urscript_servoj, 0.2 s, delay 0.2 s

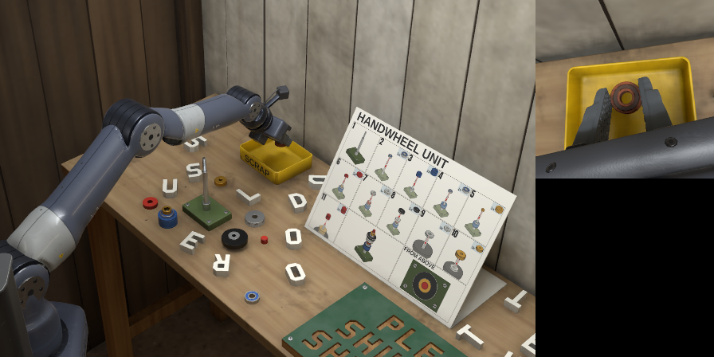R joints 44 69 34 0 37 -1, 629 -553 894, 46 -44 -77, -69 -72 0, 30. Torso joints 458. Base. Camera -1140 -375 2153, 79 -6 -61, -8 -100 0
servoj([0.7731, 1.2042, 0.5943, 0.0083, 0.6489, -0.0134])
rq_move(185)
set_torso([0.458])
set_base([0.000, 0.000, 0.0000])

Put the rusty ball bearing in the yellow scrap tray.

servoj([0.7725, 1.2194, 0.5989, 0.0076, 0.6292, -0.0127])
rq_move(255)
